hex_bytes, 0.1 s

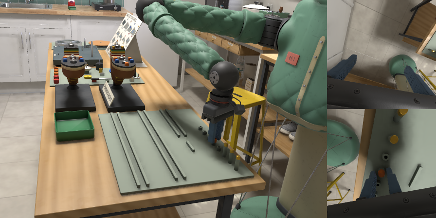R 200 471 913, 0 100 0, -71 0 -70, 24. L 415 149 461, 0 100 0, -45 0 89, 110. Base. Camera 1306, 3 39 92, 100 -7 0

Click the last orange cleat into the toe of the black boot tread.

806802804800800800F72800800800800800800000800800800
